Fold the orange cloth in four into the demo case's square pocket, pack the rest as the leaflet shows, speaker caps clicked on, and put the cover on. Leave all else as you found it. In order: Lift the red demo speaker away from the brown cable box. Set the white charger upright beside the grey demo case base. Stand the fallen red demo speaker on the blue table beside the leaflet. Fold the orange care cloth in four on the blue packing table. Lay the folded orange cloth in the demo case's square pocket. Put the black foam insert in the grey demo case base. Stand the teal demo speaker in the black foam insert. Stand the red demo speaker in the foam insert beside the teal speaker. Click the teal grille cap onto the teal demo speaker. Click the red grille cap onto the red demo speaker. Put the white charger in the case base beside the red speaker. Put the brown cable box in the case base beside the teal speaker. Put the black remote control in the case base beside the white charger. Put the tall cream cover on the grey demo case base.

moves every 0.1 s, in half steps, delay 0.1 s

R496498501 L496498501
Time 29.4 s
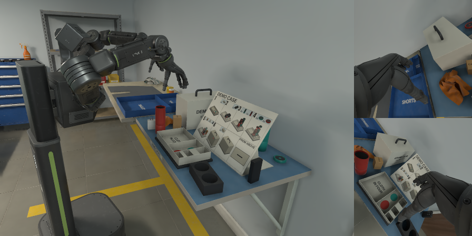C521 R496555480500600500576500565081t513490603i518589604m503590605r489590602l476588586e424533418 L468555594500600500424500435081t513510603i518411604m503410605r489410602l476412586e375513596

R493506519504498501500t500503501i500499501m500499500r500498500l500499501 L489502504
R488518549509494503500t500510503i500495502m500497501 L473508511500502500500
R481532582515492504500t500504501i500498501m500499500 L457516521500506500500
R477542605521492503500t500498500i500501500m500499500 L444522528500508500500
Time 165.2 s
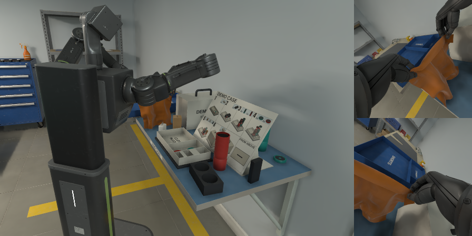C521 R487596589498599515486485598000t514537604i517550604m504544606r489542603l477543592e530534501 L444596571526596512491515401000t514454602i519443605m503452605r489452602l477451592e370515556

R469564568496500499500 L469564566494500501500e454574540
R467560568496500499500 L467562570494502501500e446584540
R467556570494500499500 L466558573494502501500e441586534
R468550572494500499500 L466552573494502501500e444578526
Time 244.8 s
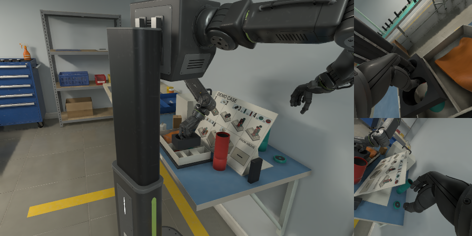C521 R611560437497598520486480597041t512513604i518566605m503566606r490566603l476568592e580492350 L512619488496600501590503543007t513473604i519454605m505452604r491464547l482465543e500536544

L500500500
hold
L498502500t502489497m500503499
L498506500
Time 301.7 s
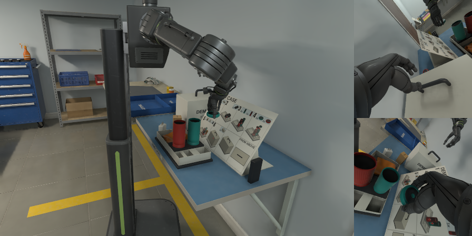C521 R541585482502600500488500599052t513507605i518570605m503572605r489566602l477566592e520515394 L541560598512598485438520576027t513481604i520441606m505441605r492466555l482467550e456496637

hold
hold
hold
hold
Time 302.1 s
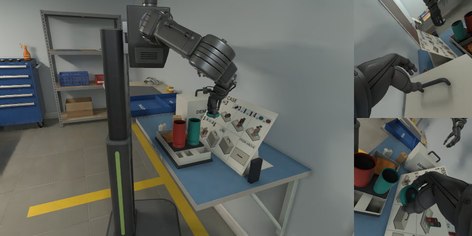C521 R541584482502600500488500599052t513507605i518570605m503572605r489566602l477566592e520516394 L541561599512598484438520576027t513481604i520441606m505441605r492466555l482467550e456496637

R466494512502488498500
R432492530502476498500
R400498543502464498500
R392512545500462500500
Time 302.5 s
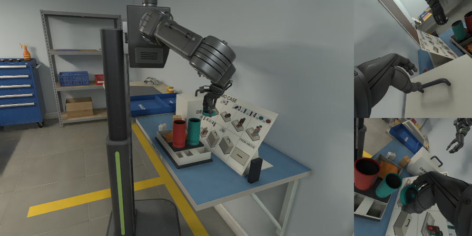C521 R534584485503600501480500598052t513507605i518570605m503572605r489566602l477566592e520516395 L541561598512598484438520576027t513481604i520441606m505441605r492466555l482467550e456496637

R417534534500468500500
R451552521500476502500
R481544509
hold
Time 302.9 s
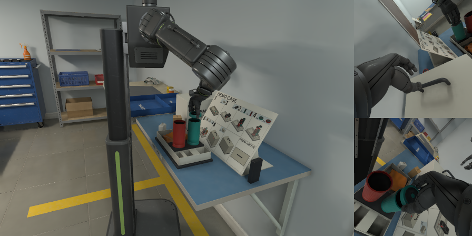C521 R521591491502600501461500592052t513507605i518570605m503572605r489566602l477566592e523523400 L541561599512598484438520576027t513481604i520441606m505441605r492466555l482467550e456496637

hold
R498500498
hold
hold
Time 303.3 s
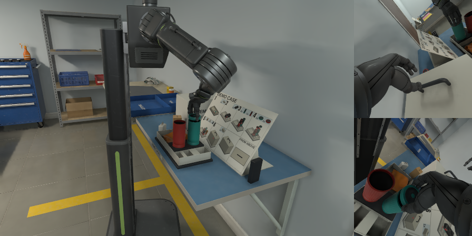C521 R521592491502600501461500592052t513507605i518570605m503572605r489566602l477566592e523524400 L541561599512598484438520576027t513481604i520441606m505441605r492466555l482467550e456496637

R499502496498500500500
R501504494
hold
R499502494
R497504496
